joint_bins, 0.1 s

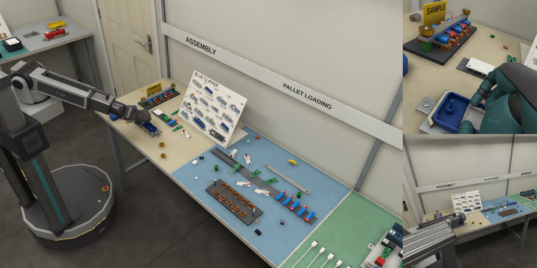R joints 65 72 84 48 -72 -62, 411 -417 840, 12 39 -91, 98 -19 5, 6, tips 17 28 105, 18 66 105, 7 33 76, -8 29 68, -17 31 61. Torso joints 682. Base. Camera -644 -1646 2065, 61 45 -65, 59 -81 -1

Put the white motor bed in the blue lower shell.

128 128 128 128 128 128 0 128 128 128 128 128 128 128 128 128 128 128 128 128 128 128 128 128 128 128
